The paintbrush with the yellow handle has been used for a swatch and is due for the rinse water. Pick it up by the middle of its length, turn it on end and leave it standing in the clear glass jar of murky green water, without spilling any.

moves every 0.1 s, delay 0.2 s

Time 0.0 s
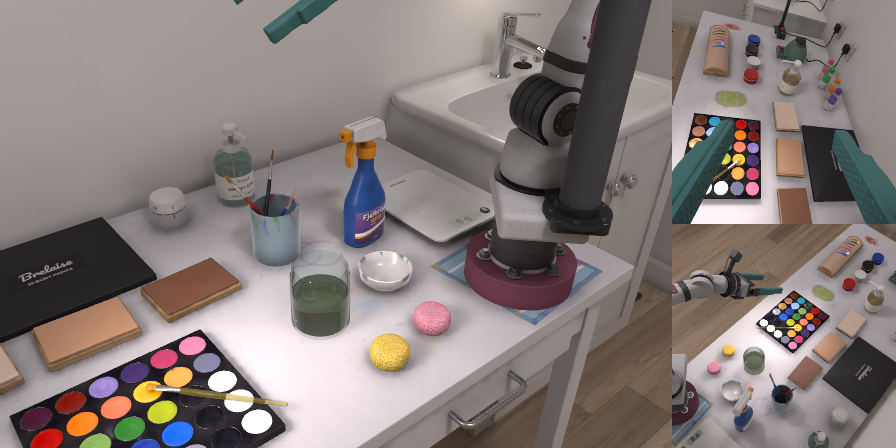C532 R476545420421551467450477584080

hold
R499504497503499500500
R497510493508496501500
R494521487516492502500
R492532482523489503500
R492539480527486504500
R493543481529484504500
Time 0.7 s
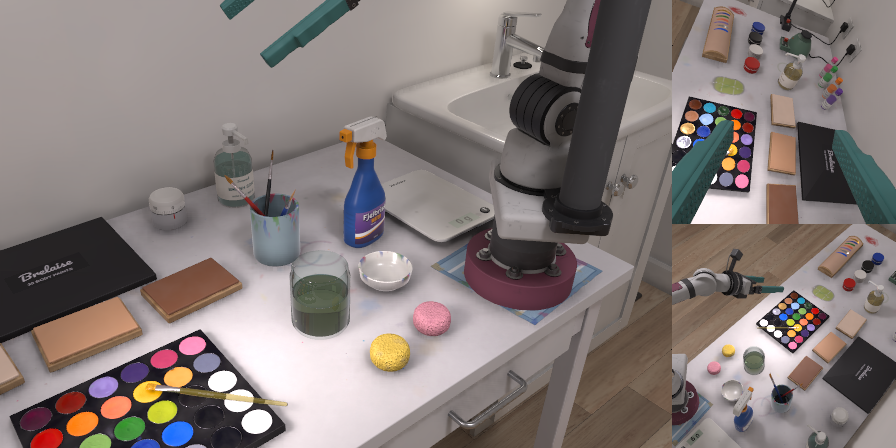C532 R474551417422555469445464575080

R494544482529484503500
R494545483528483502494
R495545484528482501500
R495546486528482500484
R496546487528482500500
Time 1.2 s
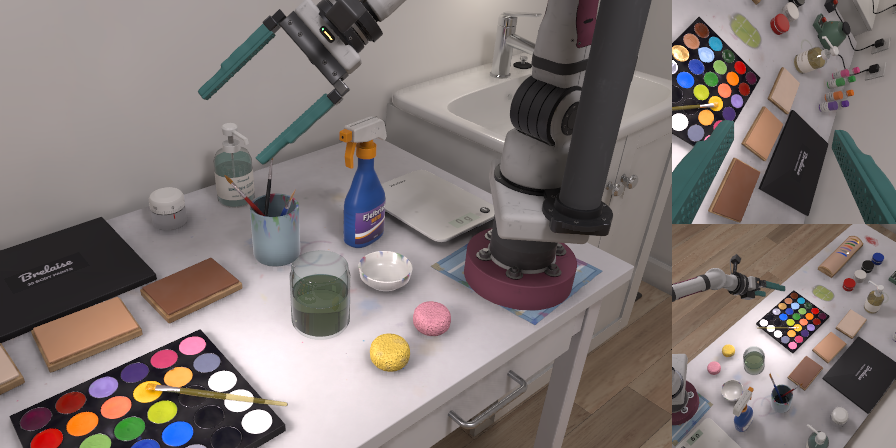C532 R471573407426564478433432530074

R496546487527481499486
R496546487526480498500
R496546488526479498487
R496546489525479498500
R497547490525479497492
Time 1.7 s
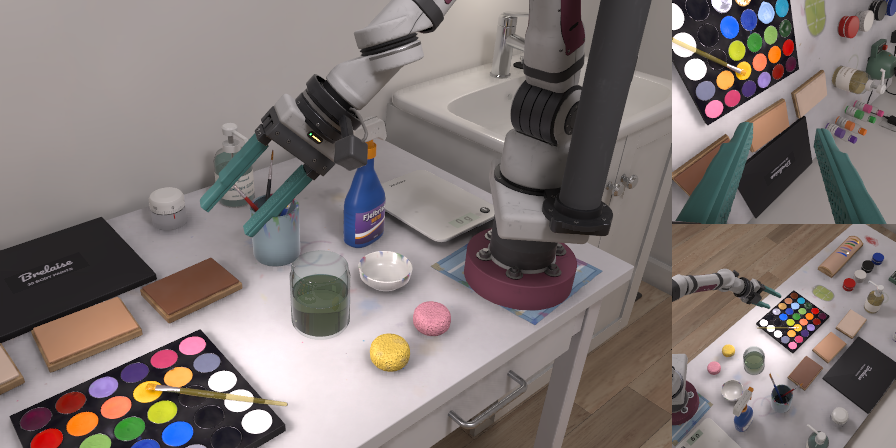C532 R468597400433573489432433472043

R497546490524478496500
R496546491524478495500
R496546492524477495500
R496547492523477494500
R495546493522477494500
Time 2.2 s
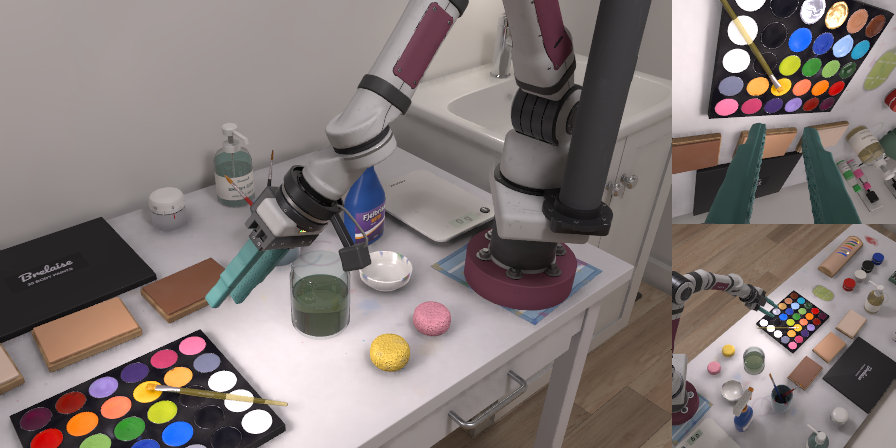C532 R466621395440580499449461423029

R494544495520477494497
R495536498516481494497
R496524499511487496497
R497513500506493498500
R499505500502497499500
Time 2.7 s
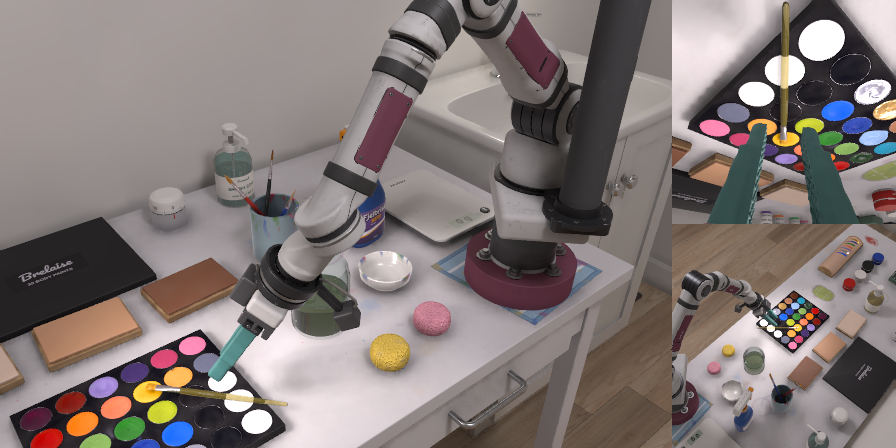C532 R464643393448585507480496402026

R500501500
hold
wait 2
R497505501
R494512501
R493516501
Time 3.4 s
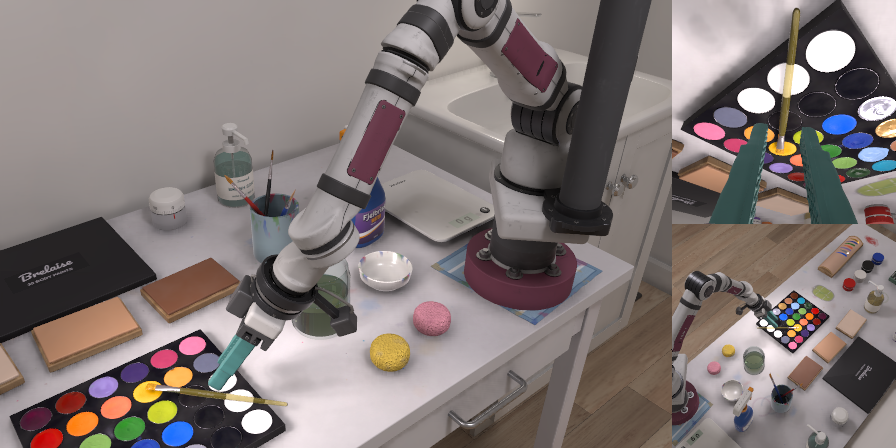C532 R463645393449586508485500401026

R495517501
R496514501
R497511500
R498507500
R498504500
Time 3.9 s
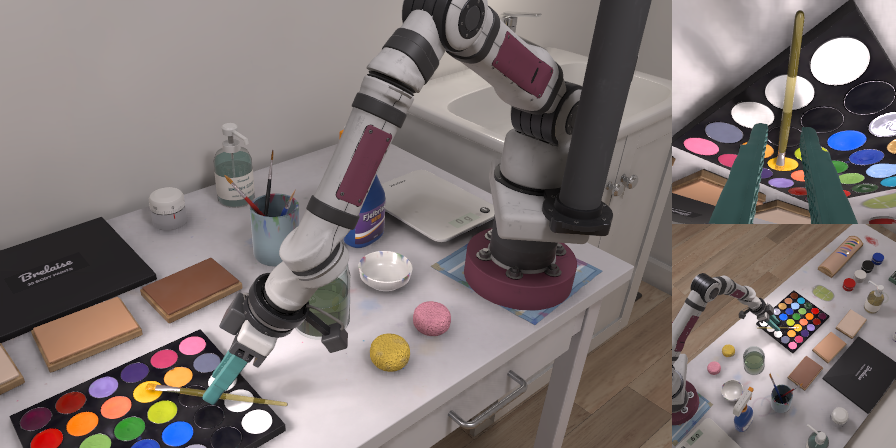C532 R461652393449586508485500401026

R499502500
hold
hold
R500500500500500500474
hold
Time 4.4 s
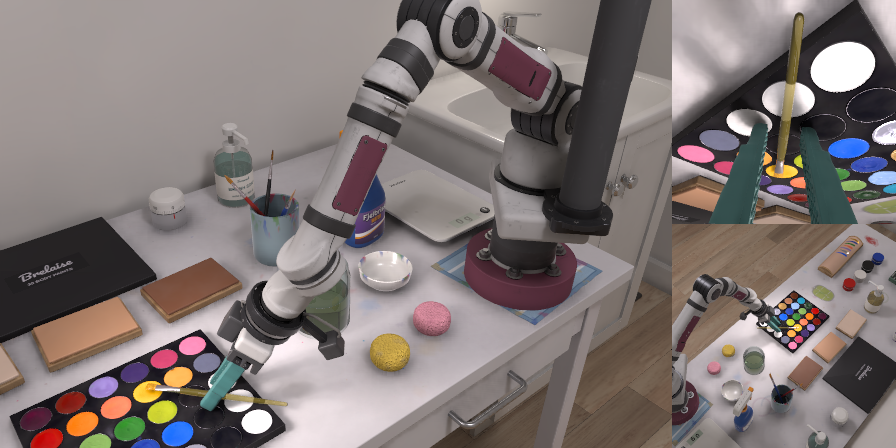C532 R460654393449586508485500401026

hold
hold
hold
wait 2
R500495500
R500488500
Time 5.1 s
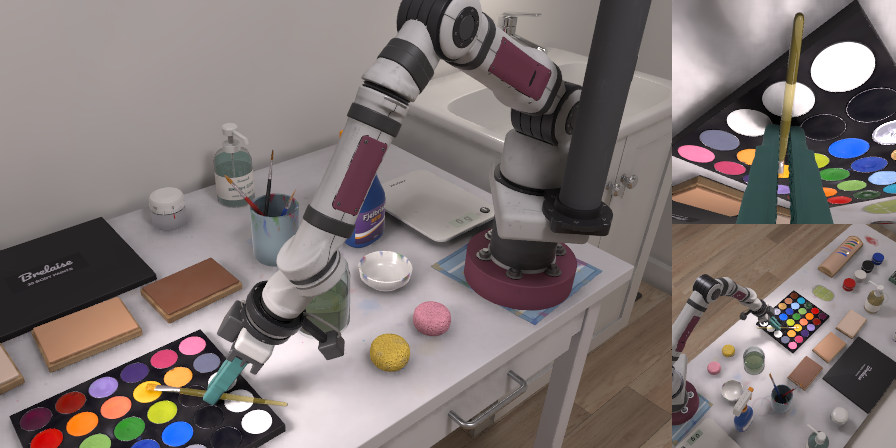C532 R460654393449586508485500401007

R500479500
R500472500
R500473500
R500478500
R500488500
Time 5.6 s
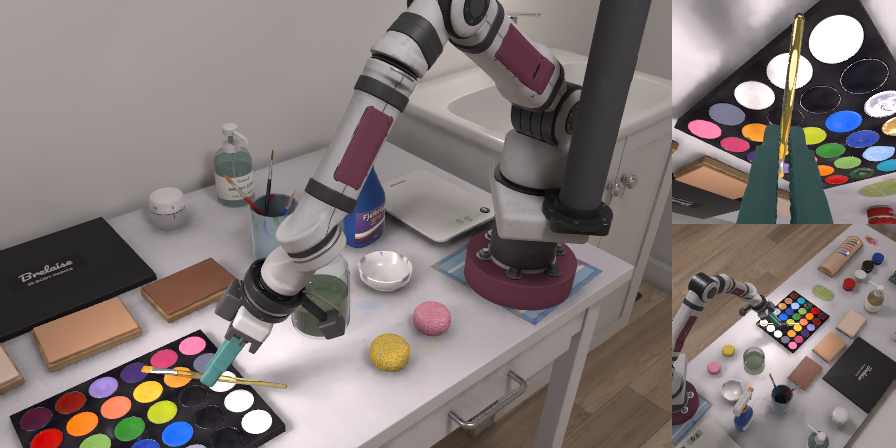C532 R460645393449586507485499401007

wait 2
R500500500
R500498500501499500500
R500492501504495500500
R501485502507491499500
R503477505512484499500
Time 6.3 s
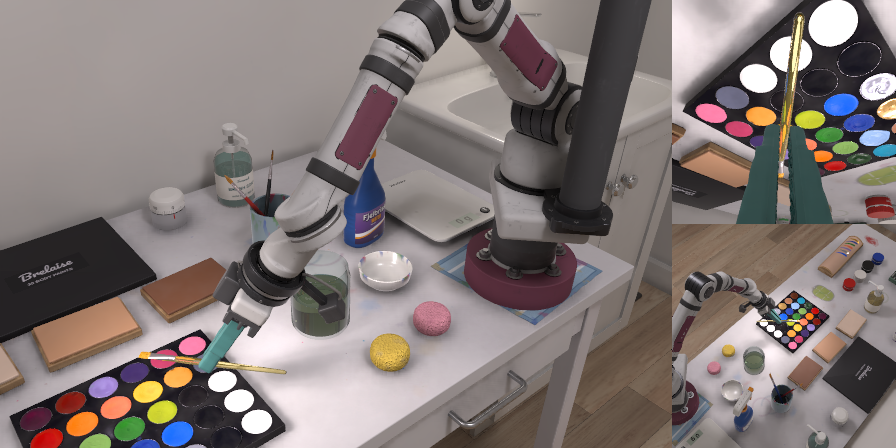C532 R460640393449586508485500401007

R505472508517479498500
R506471511520476497500
R507472512521475497500
R509474514521475496500
R510477516521475496500
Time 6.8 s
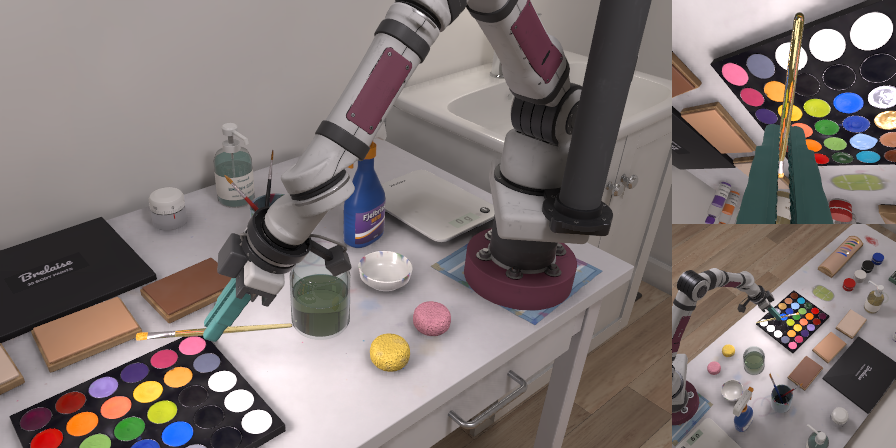C532 R462629396448585512515523404007

R511479517521475495500
R512481519522475495500
R512483519522476495500
R512485520521476494500
R513486520521476493500
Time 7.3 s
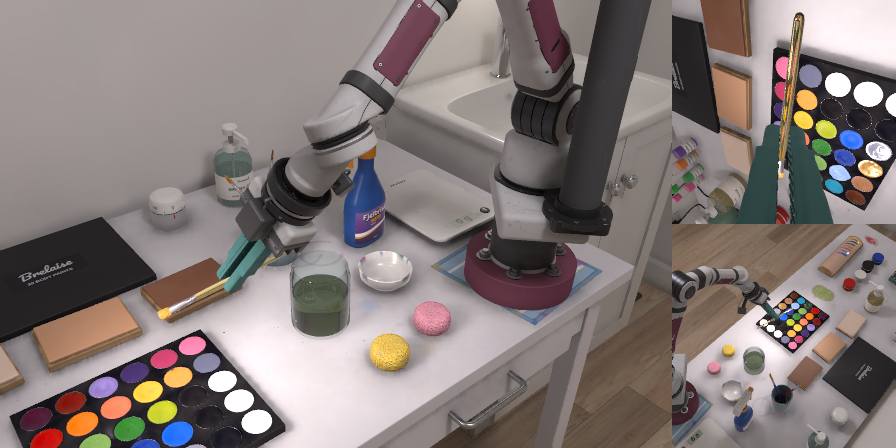C532 R467617405447583519556551434007

R513487521522476493500
R514489521522476493500
R514491522521476492500
R514492522521477491500
R514493522522477491500
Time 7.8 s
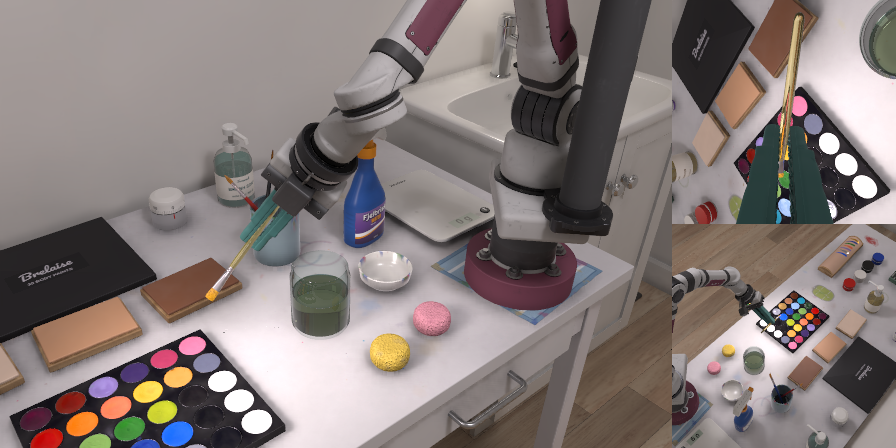C532 R474610415446580526580558486007

R514495521522477491500
R514497521521477491500
R514498522521477490500
R514500522521478489500
R514503521522478489500
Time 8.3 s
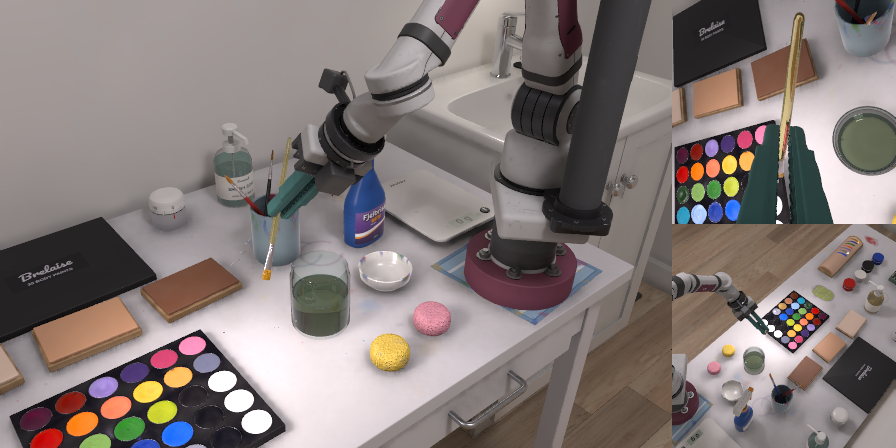C532 R481606426446577533582540540007

R513505519521479489500
R510506515516484491500
R506505510511489494500
R503503505506494497500
R501501501
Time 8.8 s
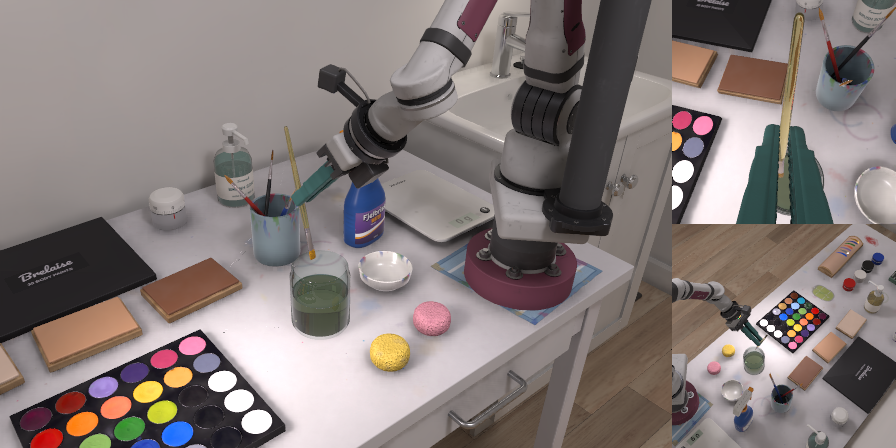C532 R487608436446574540564506576007

hold
hold
R500508499499500499500
R501518499
R503529498497500497500
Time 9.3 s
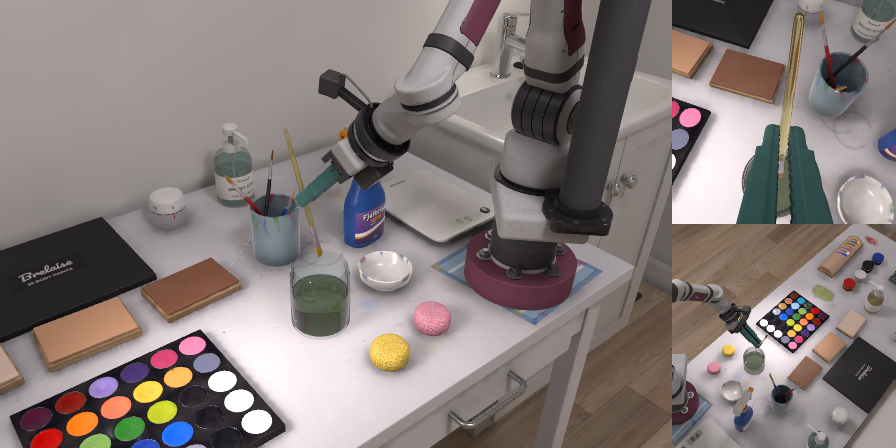C532 R488609437446574541560500580007

R504537497495500494500
R504539497494500493500
R504537497495500493500
R504531498496500495500
R503524498497500497500
